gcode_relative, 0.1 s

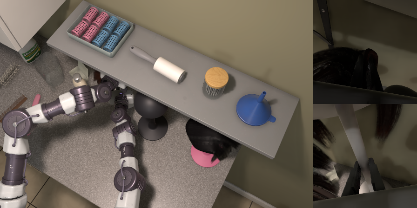R 818 236 163, 83 53 -16, 53 -85 0, 22. L 816 167 369, 96 2 -29, 2 -100 0, 10. Camera 242 -297 1473, 37 22 -90, 50 -87 -1

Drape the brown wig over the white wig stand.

T1 G91 G1 X0.0 Y0.0 Z0.0 A0.0 B0.0 C0.0 S12.1
T2 G91 G1 X0.0 Y0.0 Z0.0 A0.0 B0.0 C0.0 S5.5
